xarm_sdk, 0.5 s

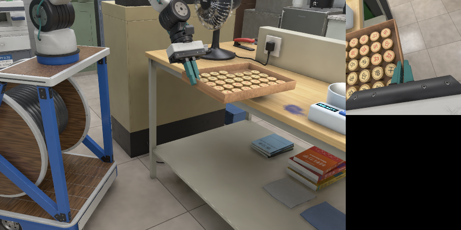R 859 -275 878, 41 -43 -80, -73 -68 -1, 5. Camera 987 -1183 1185, -19 89 -42, 98 22 2
arm.set_servo_cartesian([859.0, -275.4, 878.4, -179.6, -36.7, -47.1])
arm.set_gripper_position(38)

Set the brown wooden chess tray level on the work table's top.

arm.set_servo_cartesian([955.2, -192.5, 875.6, -177.4, -37.2, -46.6])
arm.set_gripper_position(0)
